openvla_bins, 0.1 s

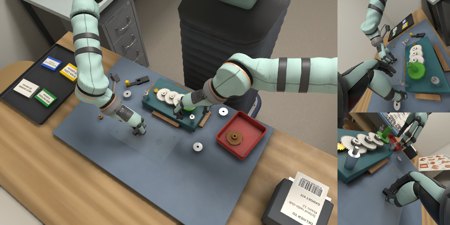R -97 50 798, 9 49 86, 84 43 -33, 7, tips 13 28 104, 18 48 105, 4 48 105. L 68 2 724, 8 50 86, 100 -8 -5, 54, tips 13 -6 105, 18 -73 106, 3 -72 106. Base. Camera 1558, -10 -49 -86

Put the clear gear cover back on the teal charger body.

128 126 125 127 129 128 0 128 128 128 128 128 128 128 128 128 131 144 130 127 122 118 171 128 128 128 128 128 128 128 128 128 128 128 128
